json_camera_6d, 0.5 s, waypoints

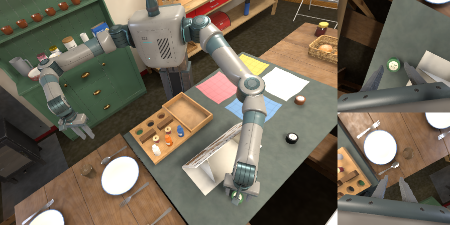R -449 132 1027, 19 64 74, -98 11 16, 41. L 315 377 841, 19 63 75, -91 -16 37, 74. Base. Camera 985, -19 -64 -75
{"right": {"position": [-0.449, 0.132, 1.027], "rotation": [-0.023, 0.761, -0.648, -0.982, 0.105, 0.159], "gripper": 0.041}, "left": {"position": [0.315, 0.377, 0.841], "rotation": [-0.357, 0.756, -0.548, -0.915, -0.164, 0.369], "gripper": 0.074}, "base": [0.000, 0.000, 0.000]}

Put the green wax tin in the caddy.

{"right": {"position": [-0.449, 0.133, 1.027], "rotation": [-0.023, 0.761, -0.648, -0.982, 0.106, 0.159], "gripper": 0.041}, "left": {"position": [0.318, 0.389, 0.856], "rotation": [-0.357, 0.756, -0.549, -0.915, -0.164, 0.370], "gripper": 0.074}, "base": [0.000, 0.000, 0.000]}
